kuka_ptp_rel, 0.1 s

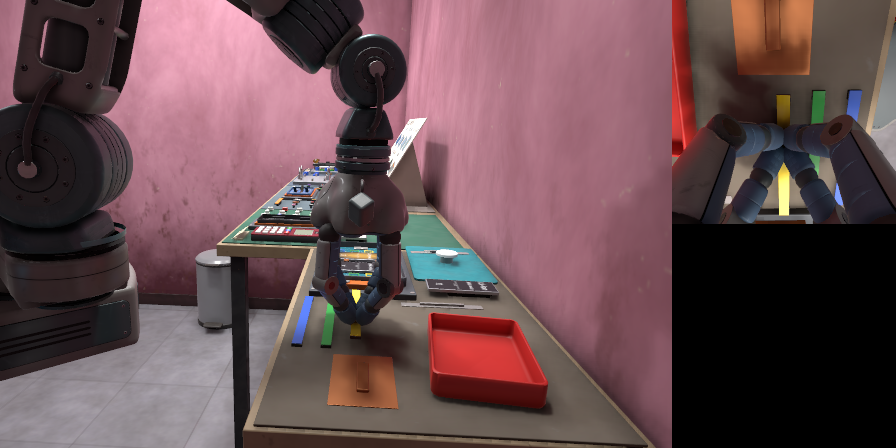R joints 87 -55 6 124 0 50 -123, 325 -328 31, 0 0 -100, -2 100 0, 4, tips 0 -12 156, 11 0 156, 0 11 156, -12 0 157. Torso joints 507. Base. Camera -26 -689 240, 64 74 -21, 76 -65 3

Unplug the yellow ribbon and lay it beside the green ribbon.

PTP_REL {A1 0.02, A2 0.03, A3 0.27, A4 0.20, A5 -0.01, A6 -0.48, A7 -0.05}
GRIP(0.0)
